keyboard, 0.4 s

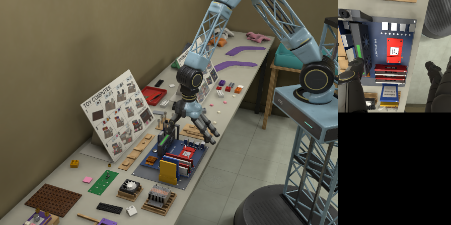R 94 903 1366, 1 100 -1, 93 -1 -38, 152, tips 0 -89 177, 30 125 157, 0 89 178, -30 125 157. Camera 1015, 1 50 87, 100 -1 0

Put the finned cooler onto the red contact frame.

> a4 r2 s9 thumb 0 2 -1 middle 0 -4 0
